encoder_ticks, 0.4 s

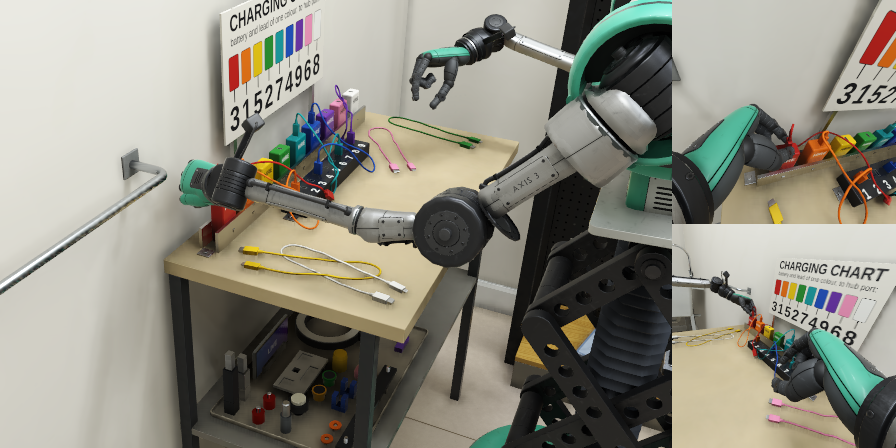R joints 1 44 13 96 106 -68 -38, 453 -302 163, 6 62 -78, 79 45 42, 14, tips 15 26 124, 15 67 126, 6 43 74, -10 40 66, -21 39 59. L joints 41 13 -9 56 66 -50 -2, 673 135 106, 8 -76 -65, -99 -2 -10, 0, tips 17 -38 124, 17 -59 126, 7 -45 62, -10 -43 56, -22 -41 51. Torso joints 309. Base. Camera 17 1188 744, 33 -80 -50, -91 -40 4
2057,2552,2196,3140,3251,1273,1613,14,15,26,124,15,67,126,6,43,74,-10,40,66,-21,39,59,2519,2194,1949,2683,2800,1476,2026,0,17,-38,124,17,-59,126,7,-45,62,-10,-43,56,-22,-41,51,309,0,0,2048

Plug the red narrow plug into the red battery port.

2061,2553,2194,3138,3250,1273,1614,14,15,26,124,15,68,126,6,43,74,-10,41,66,-21,40,59,2517,2189,1948,2664,2801,1482,2011,0,19,-74,104,24,-20,102,7,-45,62,-11,-43,55,-21,-41,51,309,0,0,2048
